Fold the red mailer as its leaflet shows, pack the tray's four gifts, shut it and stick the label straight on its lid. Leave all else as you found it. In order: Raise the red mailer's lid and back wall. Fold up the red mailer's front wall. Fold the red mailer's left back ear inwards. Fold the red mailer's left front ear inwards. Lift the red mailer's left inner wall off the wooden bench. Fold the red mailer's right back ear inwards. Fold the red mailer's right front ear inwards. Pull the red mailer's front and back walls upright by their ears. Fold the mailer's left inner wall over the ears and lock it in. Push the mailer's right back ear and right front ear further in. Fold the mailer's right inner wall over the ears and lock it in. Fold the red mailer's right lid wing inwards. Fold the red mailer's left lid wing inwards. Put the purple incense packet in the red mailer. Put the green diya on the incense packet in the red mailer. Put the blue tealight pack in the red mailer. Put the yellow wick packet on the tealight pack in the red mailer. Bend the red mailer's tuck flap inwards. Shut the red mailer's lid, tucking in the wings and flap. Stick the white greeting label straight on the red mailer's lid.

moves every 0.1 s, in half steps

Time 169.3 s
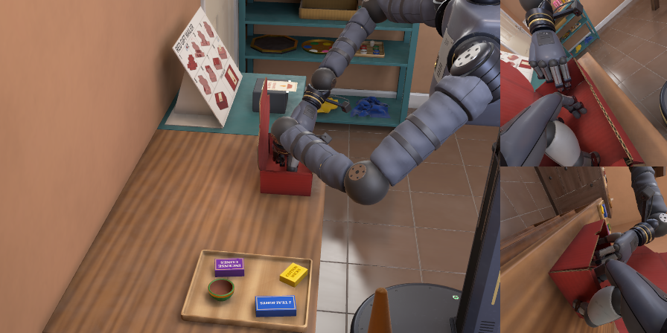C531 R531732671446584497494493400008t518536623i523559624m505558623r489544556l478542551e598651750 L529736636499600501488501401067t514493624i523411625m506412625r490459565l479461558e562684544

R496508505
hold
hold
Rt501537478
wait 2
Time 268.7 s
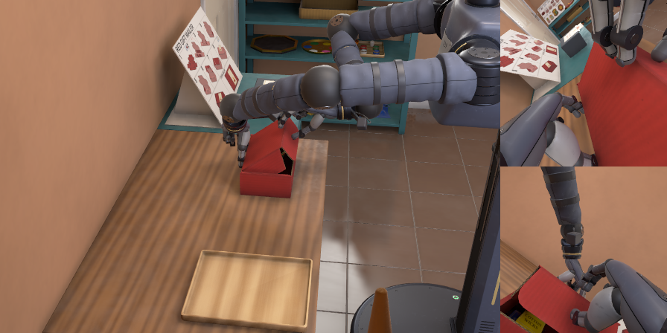C531 R527703642429571500429429500037t515520624i524572625m506572625r490540566l479539560e569659718 L496725645500600500497500400071t514496624i523410625m506410625r490460566l479461559e539640570

R478520505500500490500
R475522506499500482500t500502500
R476522504499500479500
R480522502500500477500e497486503 Lt503500500
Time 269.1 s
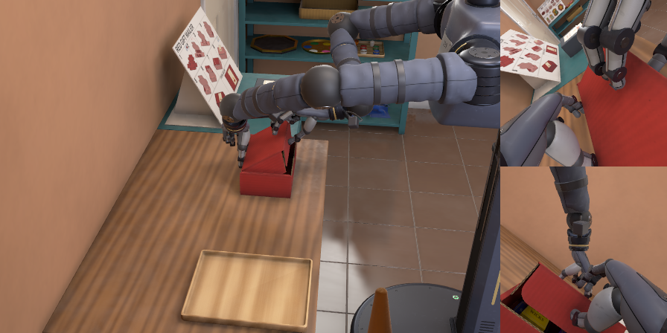C531 R523707642440580499420440500037t515520624i524572625m506572625r490540566l479539560e570658719 L495724645500600500497500400072t514496625i523410625m506410625r490460566l479461559e539640570

R483524502502500478500e496486502
R486524502502500478500t500504500e497490500
R489522501500500474500e499490504 Li502500500
R492520501500500474500t500505500e497488503 Lt504501500
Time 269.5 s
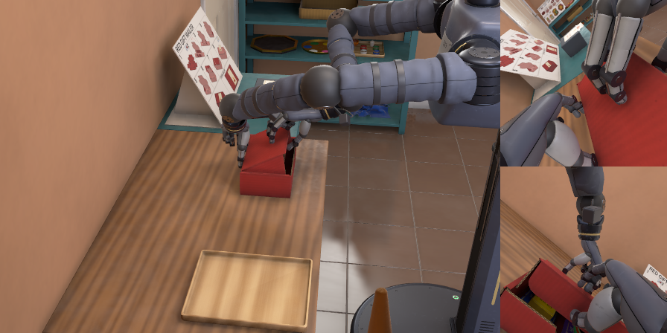C531 R522713642455589500411455499038t515519624i524572625m506572625r490540566l479539560e569656720 L495724645500600500497500400071t514496625i524410625m506410625r490460566l479461559e539640570

R496516502500500477500e497488500
R502514501501500480500i500499500m500499500
Rt500510499i500497500m500496500r500500498l500500498
Rm500495499r500500497
